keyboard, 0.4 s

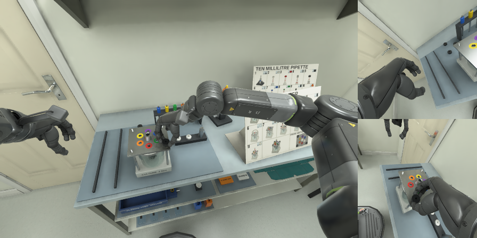R -41 397 309, -13 97 -22, -84 0 54, 19, tips 15 31 124, 24 65 125, 6 65 125, -10 43 56, -22 42 51. L -335 347 259, 0 100 0, 30 0 -95, 40, tips 15 -19 125, 24 -74 126, 6 -75 126, -10 -40 66, -21 -39 59. Base. Head -13 41. Camera 1403, 1 68 73, 100 -1 0

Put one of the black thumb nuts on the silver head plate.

R> a1 f5 w1 x16 thumb 0 1 0 index 0 -2 0 middle 1 0 0
